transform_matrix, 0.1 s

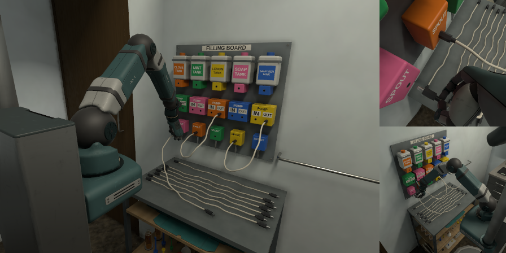R 663 187 197, 34 64 -69, 0 -73 -68, 0, tips 15 36 107, 19 52 108, 6 44 63. Base. Camera -251 -489 591, 82 50 -28, 53 -85 3
matrix: 0.940 0.003 0.342 0.663 -0.232 -0.730 0.643 0.187 0.251 -0.683 -0.685 0.197; gripper: 0.000; thumb: 0.015 0.036 0.107; index: 0.019 0.052 0.108; middle: 0.006 0.044 0.063
base: 0.000 0.000 0.000

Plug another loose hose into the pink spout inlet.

matrix: 0.940 0.002 0.342 0.664 -0.232 -0.730 0.643 0.187 0.251 -0.683 -0.686 0.205; thumb: 0.020 0.053 0.097; index: 0.023 0.036 0.097
